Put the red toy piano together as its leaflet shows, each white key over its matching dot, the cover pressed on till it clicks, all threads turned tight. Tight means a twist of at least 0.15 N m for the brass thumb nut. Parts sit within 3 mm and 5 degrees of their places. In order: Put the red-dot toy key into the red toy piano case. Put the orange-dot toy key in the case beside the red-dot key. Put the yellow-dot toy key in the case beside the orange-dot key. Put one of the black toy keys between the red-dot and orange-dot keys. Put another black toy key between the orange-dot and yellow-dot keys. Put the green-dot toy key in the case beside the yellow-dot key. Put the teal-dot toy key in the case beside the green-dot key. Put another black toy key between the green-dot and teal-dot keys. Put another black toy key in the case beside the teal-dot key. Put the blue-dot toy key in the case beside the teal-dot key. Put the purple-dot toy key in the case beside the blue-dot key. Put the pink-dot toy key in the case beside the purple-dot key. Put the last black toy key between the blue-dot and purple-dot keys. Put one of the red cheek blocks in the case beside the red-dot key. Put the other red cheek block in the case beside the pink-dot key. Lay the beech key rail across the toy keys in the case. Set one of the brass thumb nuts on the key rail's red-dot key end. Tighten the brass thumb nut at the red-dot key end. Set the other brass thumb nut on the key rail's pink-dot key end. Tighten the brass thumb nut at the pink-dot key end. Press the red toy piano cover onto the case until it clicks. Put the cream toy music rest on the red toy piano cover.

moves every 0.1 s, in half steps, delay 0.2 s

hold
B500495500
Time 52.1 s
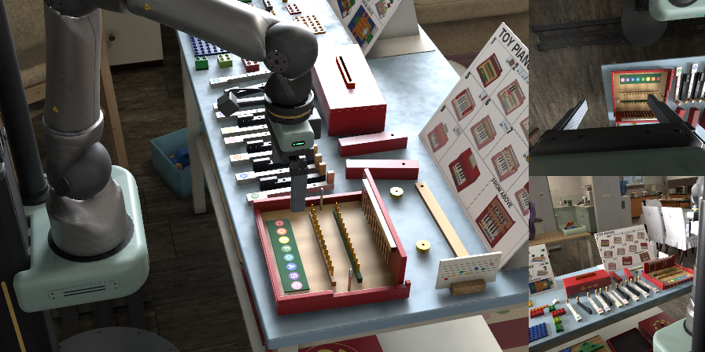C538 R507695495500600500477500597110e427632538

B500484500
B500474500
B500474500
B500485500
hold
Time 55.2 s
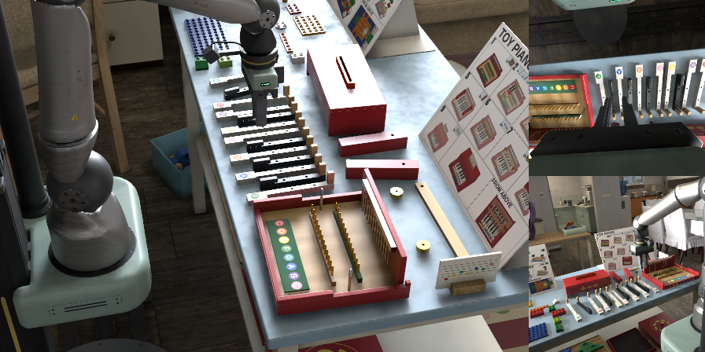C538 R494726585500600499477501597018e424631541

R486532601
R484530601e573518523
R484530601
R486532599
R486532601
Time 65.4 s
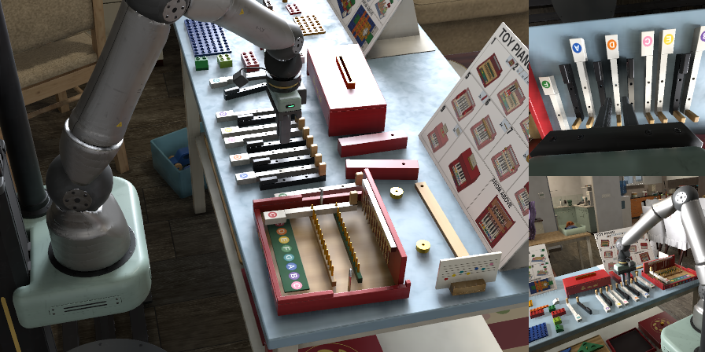C538 R507752601500600500477500597018e458641546

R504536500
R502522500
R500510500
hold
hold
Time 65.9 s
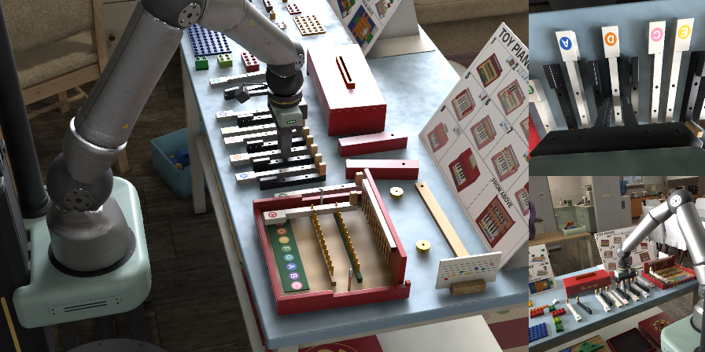C538 R507760601500600500477500597018e463643548

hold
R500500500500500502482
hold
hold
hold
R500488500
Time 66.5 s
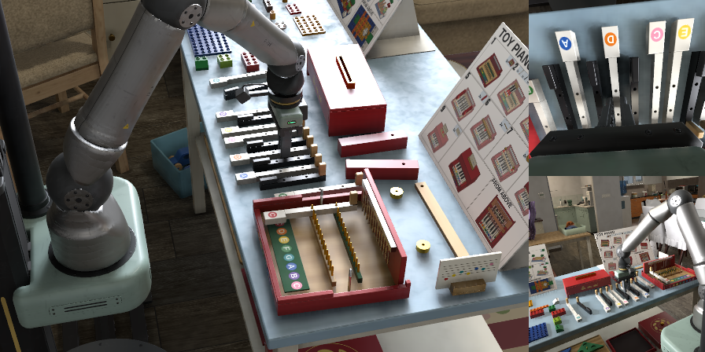C538 R507760601499600500477500597011e463644548

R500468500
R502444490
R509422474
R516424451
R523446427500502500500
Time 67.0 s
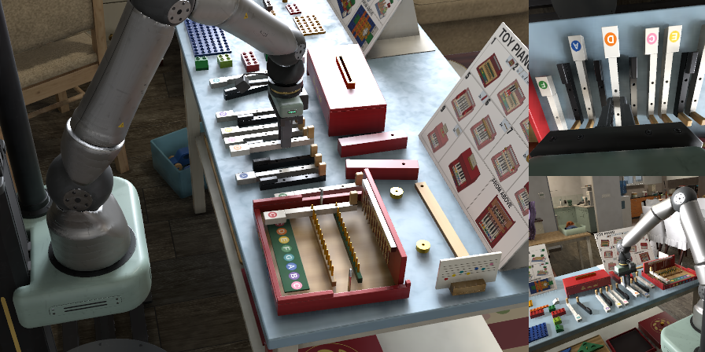C538 R508751599500600500477500597011e459641546

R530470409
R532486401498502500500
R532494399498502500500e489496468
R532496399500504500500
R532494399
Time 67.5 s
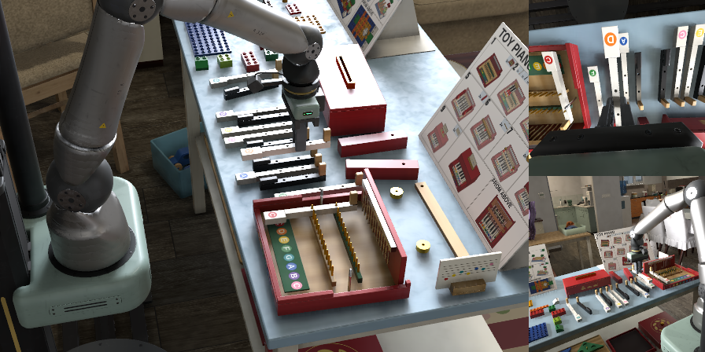C538 R516740574500600500478500598011e448636536

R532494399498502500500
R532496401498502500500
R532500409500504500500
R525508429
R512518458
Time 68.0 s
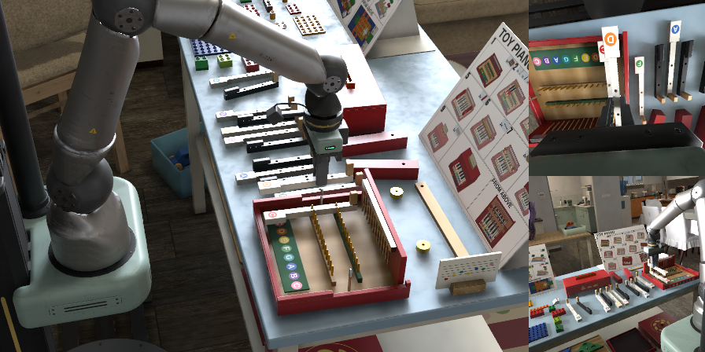C538 R525739547500600500481500598011e448636529

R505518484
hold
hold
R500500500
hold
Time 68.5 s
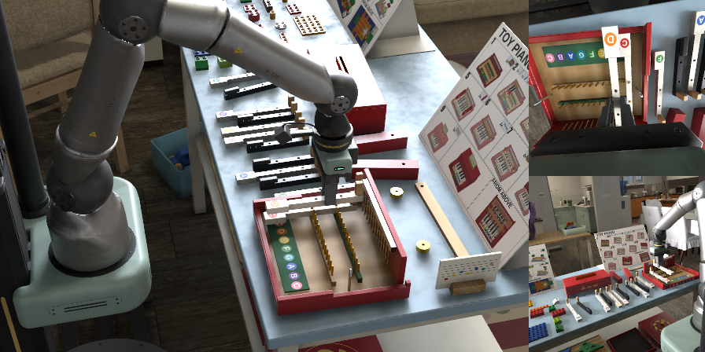C538 R527742541500600500482500598011e450637527

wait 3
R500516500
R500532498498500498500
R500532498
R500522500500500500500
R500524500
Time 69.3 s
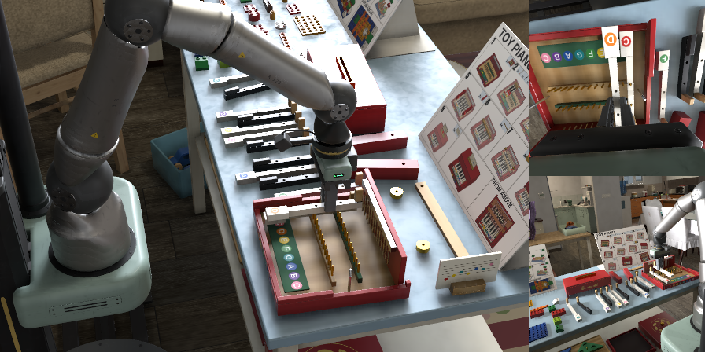C538 R527747541501600499482501598011e453638526

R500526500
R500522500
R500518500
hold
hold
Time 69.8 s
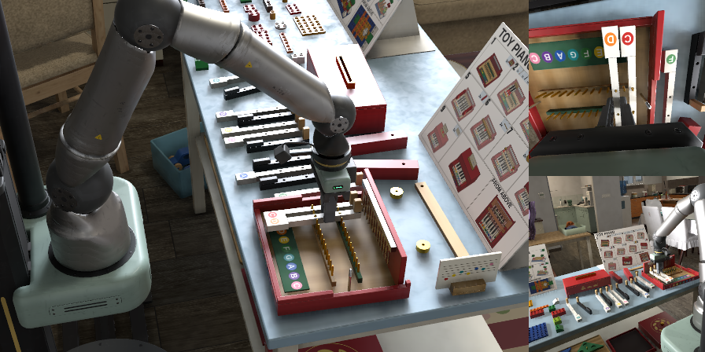C538 R527753541500600500482500598011e456640525

R500500500
hold
R500500500500500500510
R500500500500500500507
hold
hold
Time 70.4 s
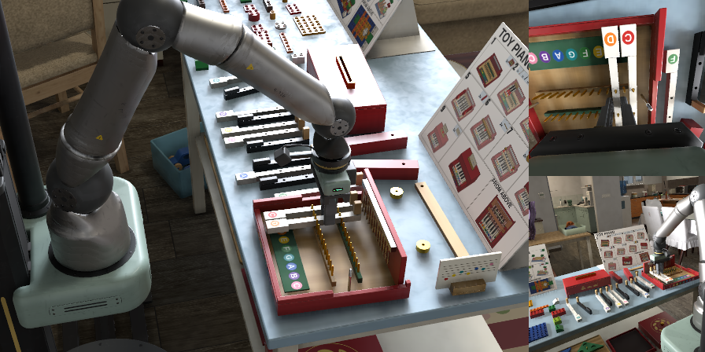C538 R527754541500600500482500598021e457640525

R500496500
R500480500
R500460504
R493442526
R484434549
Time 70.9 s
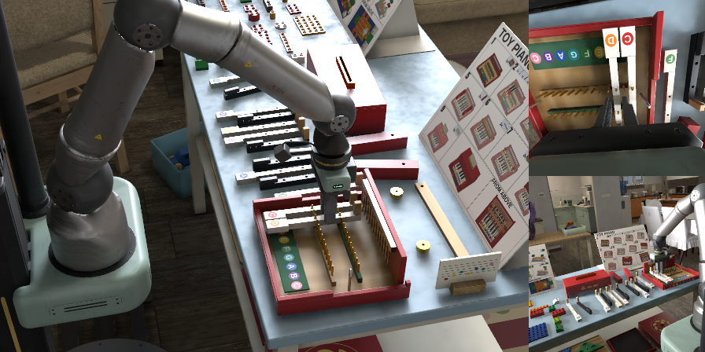C538 R527751541500600500482500598018e456640526

R477458575
R472490591500498500500
R470506599
R468508601500498500500e507502518
R470508599
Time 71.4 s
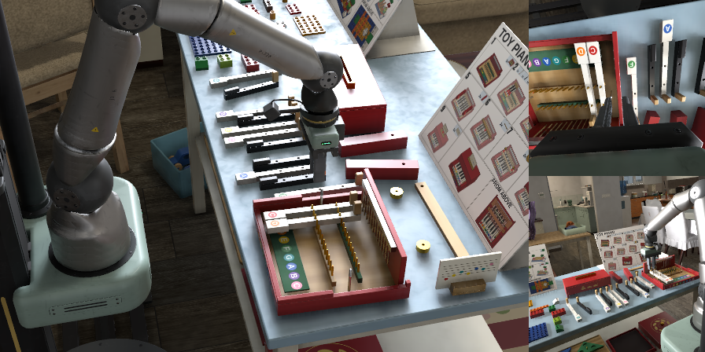C538 R520741562500600499481501598018e448636534

R470508599502498500500
R470508601
R470508599
R470508599500498500500
R470508599
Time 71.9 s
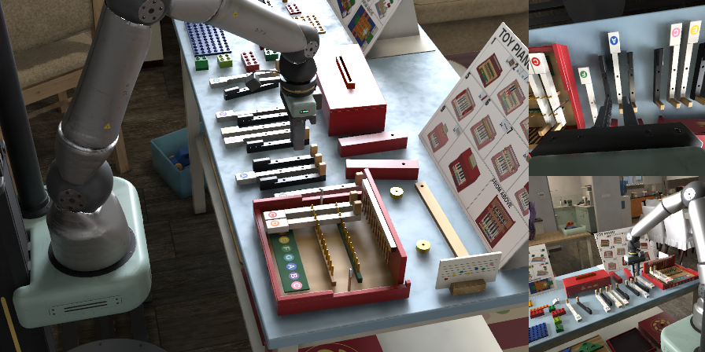C538 R512743590500600500480500598018e452637541

R470508599502498500500
R470508597502498500500
R472512591
R474516583500498500500
R484520555
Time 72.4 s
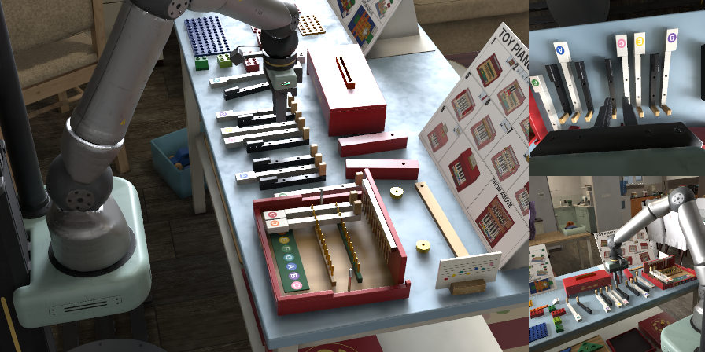C538 R503745617500600500478500598018e459642552

R493522528
R498514508
hold
R500500500
hold
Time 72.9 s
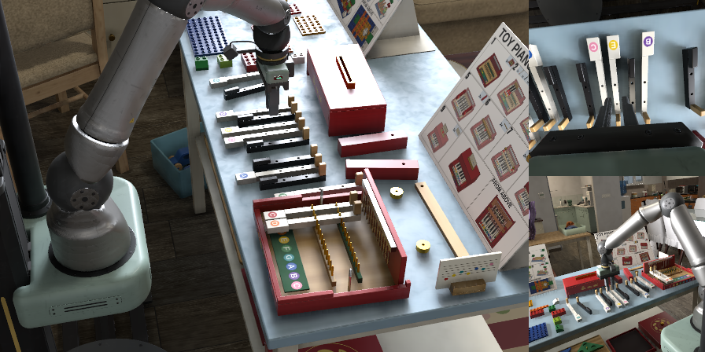C538 R501749625500600500477500597018e462645557

hold
hold
R500512498
R502524498502498502500
R504538498e524516503
R504546498e526518505
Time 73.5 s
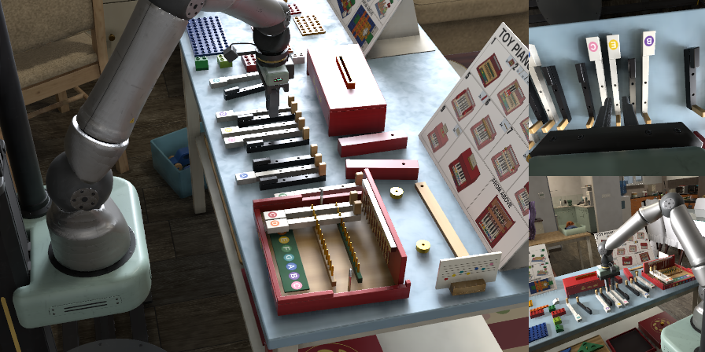C538 R501751625500600500477500597018e462645558

R502536500
R500522502
hold
R500504500
hold
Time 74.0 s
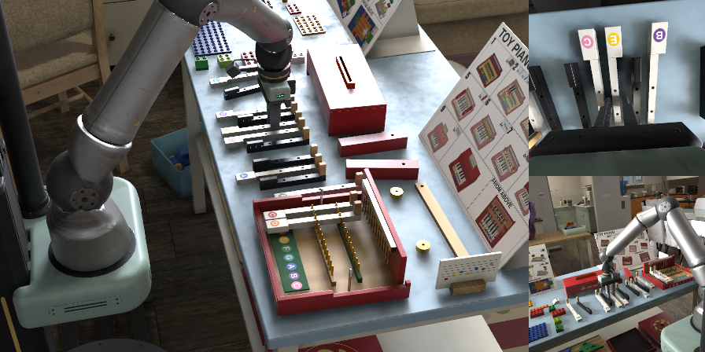C538 R502760625499600501476499597018e467649559

hold
R500500498500500500482
hold
hold
hold
R500488500
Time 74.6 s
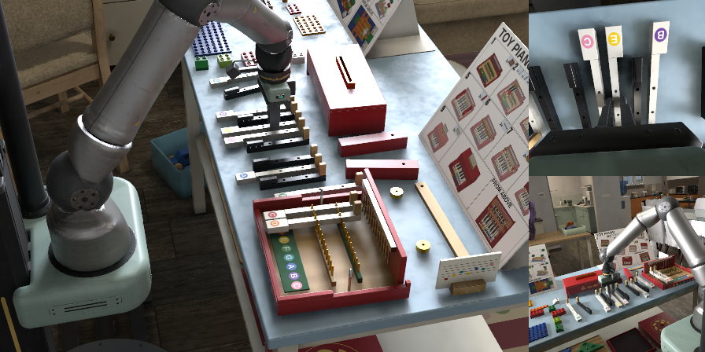C538 R502760624500600501476499597011e467649559

R500470500
R502446492
R507424478
R512424456
R521446431
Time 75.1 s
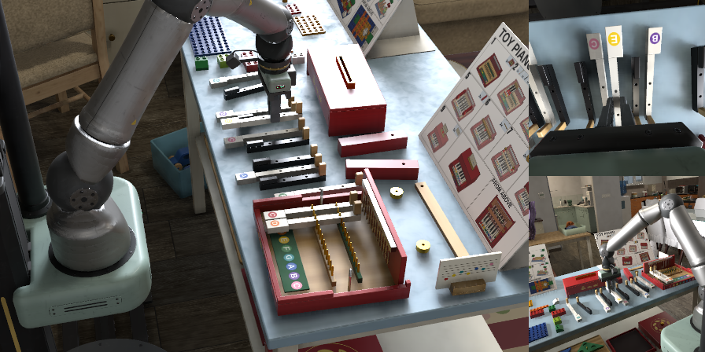C538 R502749622500600501476499597011e462645555

R526468413500502500500
R526486405
R528494403498502500500
R530498401
R528498401498502500500
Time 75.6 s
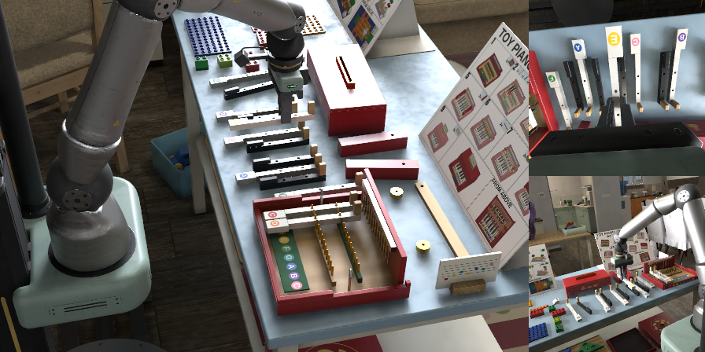C538 R509740599500600501478499597011e452638543

R528496401e483492465
R528496403500502500500
R528496401
R528496403500502500500
R528496403498502500500
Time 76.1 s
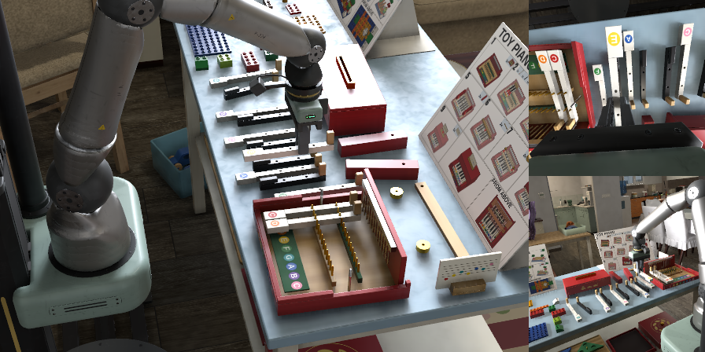C538 R517740571500600501479499598011e448636535

R528496403498502500500
R528496403
R528500405500502500500
R526504411
R521510431498502500500
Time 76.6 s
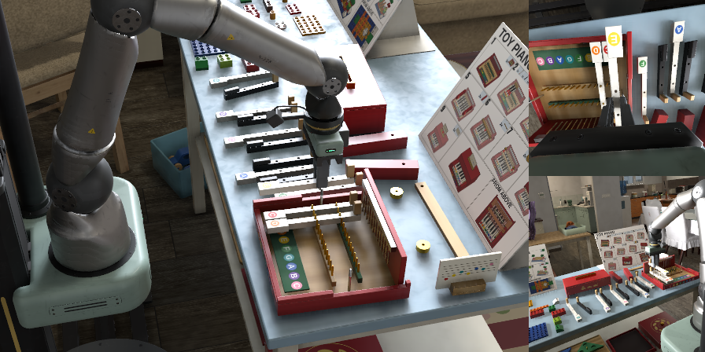C538 R524739547500600500480500598011e447636530

R512518460
R505516484
hold
hold
R500500500
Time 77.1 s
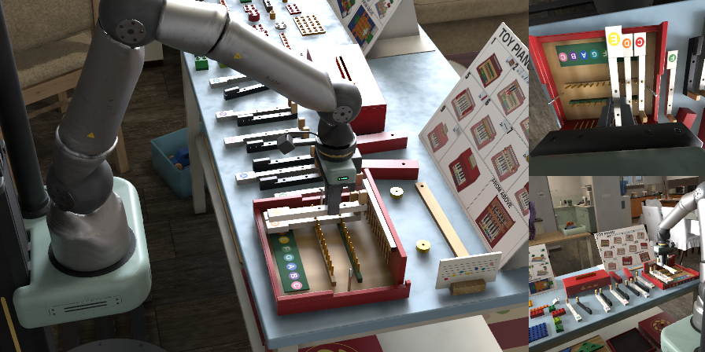C538 R528742534500600500482500598011e450638525

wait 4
R502516500
R502532500500502500500
R502532500
R498524502
R500526500
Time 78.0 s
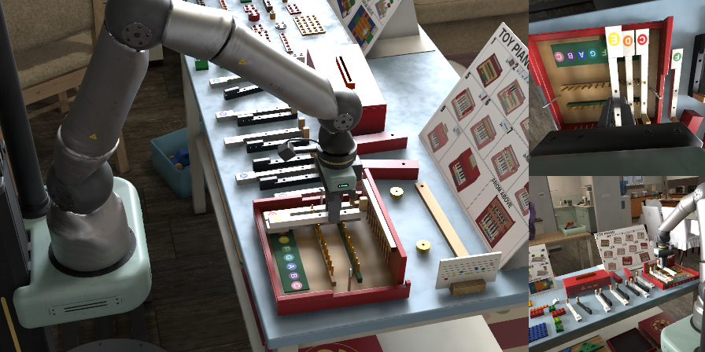C538 R528746534500600500482500598011e453638524

R500526500
R500522500
R500518500
R500510500
hold
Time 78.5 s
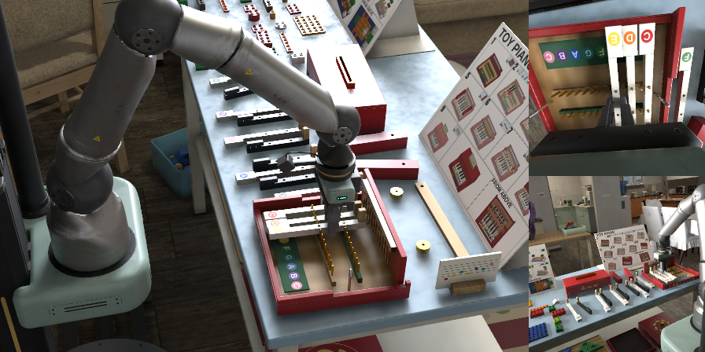C538 R528754534500600500482500598011e457640523

hold
R500500500500500500510
R500500500500500500507
hold
hold
